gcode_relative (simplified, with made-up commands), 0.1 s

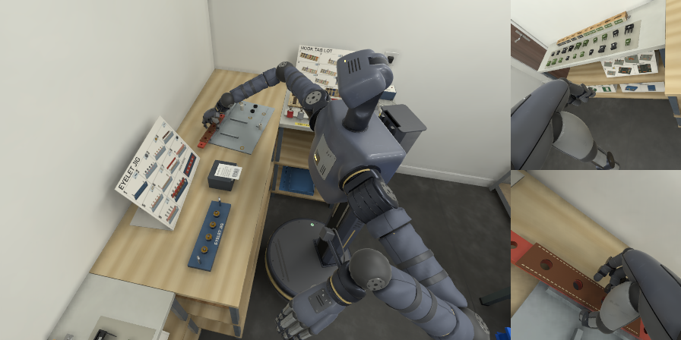R 500 -579 50, 0 0 -100, 89 -46 0, 31, tips 15 15 124, 15 79 125, 6 44 75, -10 40 66, -21 39 59. L 328 442 316, 0 0 -100, -97 -26 0, 96, tips 15 12 123, 21 -106 124, 4 -106 125, -13 -107 122, -28 -104 102. Base. Camera 475 560 990, -13 -64 -76, -98 17 2

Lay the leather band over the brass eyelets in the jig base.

T1 G91 G1 X0.2 Y0.1 Z-0.6 A0.0 B0.0 C0.0 S31.4
